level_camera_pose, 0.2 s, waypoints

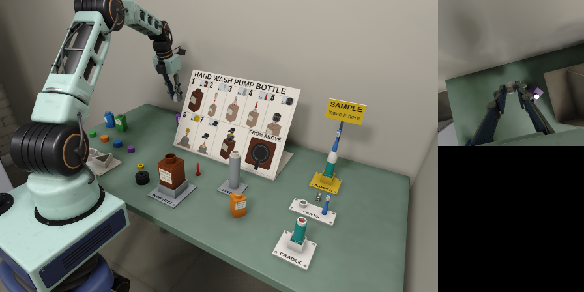R -187 435 1158, 13 97 22, 85 1 -52, 26. Base. Camera 563, 0 51 86, 100 0 0
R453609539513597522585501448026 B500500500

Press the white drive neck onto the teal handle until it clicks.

R451607526512597521585500448000
